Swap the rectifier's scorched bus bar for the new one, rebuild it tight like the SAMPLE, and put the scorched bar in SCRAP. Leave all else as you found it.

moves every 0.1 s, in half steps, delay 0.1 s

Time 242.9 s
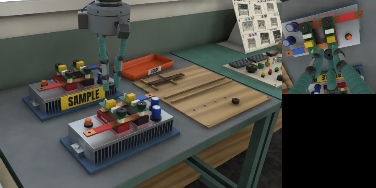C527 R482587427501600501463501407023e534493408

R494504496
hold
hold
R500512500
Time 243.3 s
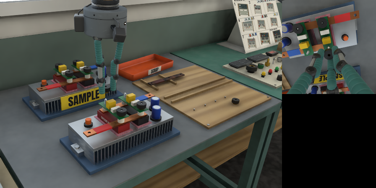C527 R481588426500600500463500407023e533494408

R500522500
R501522502
R501514502
R500518500
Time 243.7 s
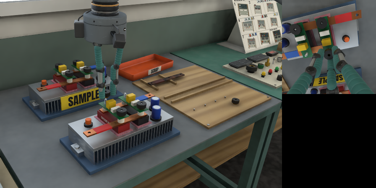C527 R481592426500600500463500407023e532496408

R500524500
R500518500
hold
hold
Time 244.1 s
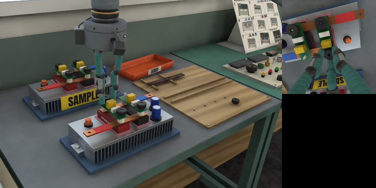C527 R481595426500600500463500407023e531498408

hold
R499498498500500500518
hold
hold
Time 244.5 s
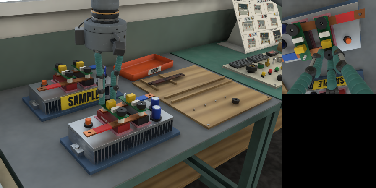C527 R481595426501600500463500407024e531498408

hold
hold
R501500502
R501500508
